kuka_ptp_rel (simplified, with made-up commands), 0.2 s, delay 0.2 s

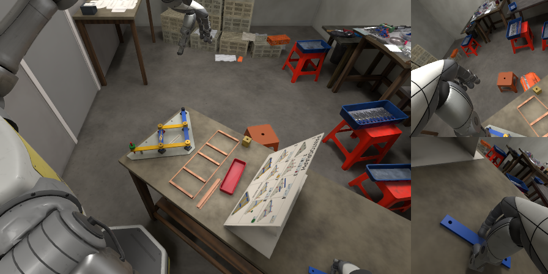R joints 9 58 6 63 81 -62 -49, 521 -722 4, 0 -1 -100, 95 31 0, 5, tips 17 36 122, 19 67 123, 7 47 73, -11 44 65. L joints 111 42 -70 80 -100 88 -118, 644 -10 516, 0 0 -100, -100 0 0, 104, tips 9 10 133, 25 -112 135, 6 -113 135, -11 -113 131. Torso joints 722. Base. Camera 158 -453 822, 52 41 -75, 65 -76 3

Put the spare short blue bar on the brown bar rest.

R: PTP_REL {A1 -0.60, A2 0.82, A3 0.51, A4 1.62, A5 0.12, A6 -0.66, A7 1.34}
R: GRIP(0.0)
R: SET_thumb({thumb_x 0.0, thumb_y 2.3, thumb_z 0.2})
R: SET_index({index_x 1.3, index_y -3.0, index_z -0.3})
R: SET_middle({middle_x 0.0, middle_y 1.0, middle_z -2.5})
R: SET_ring({ring_x 0.0, ring_y 1.0, ring_z -0.9})
